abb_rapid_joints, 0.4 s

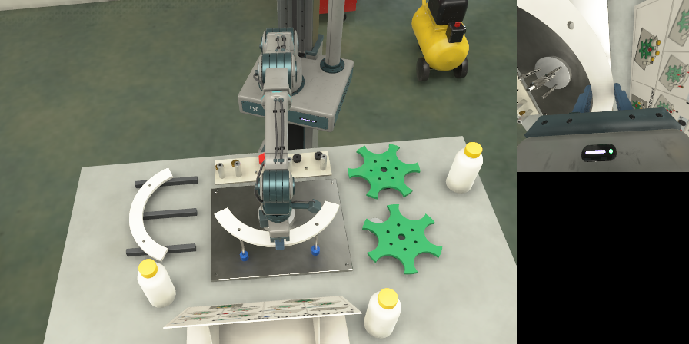R joints -18 57 0 44 0 80 -95, 716 215 160, 0 0 -100, 92 39 0, 40. Torso joints 551. Base. Camera 1306 450 1259, -56 -26 -79, -34 94 -7
MoveAbsJ [-18.2,56.5,0.2,43.6,-0.4,79.7,-94.6], vmax, fine, tool0;
g_MoveTo 39.8;
Set_torso [551.2];
Set_base [0.0,0.0,0.0];

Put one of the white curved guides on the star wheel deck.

MoveAbsJ [-18.0,57.6,0.4,45.5,-0.6,77.4,-95.0], vmax, fine, tool0;
g_MoveTo 29.9;
